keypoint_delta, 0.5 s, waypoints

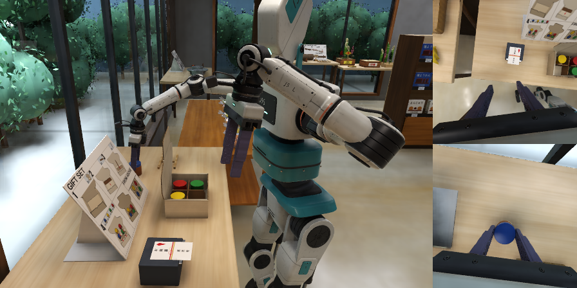R -379 652 1354, -14 99 0, -3 0 100, 57. L 40 334 698, -17 98 -5, -27 0 96, 66. Base. Camera 703, 1 37 93, 100 -1 0

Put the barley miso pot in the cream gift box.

R531417496500501510501501490 L500500500 B500500500
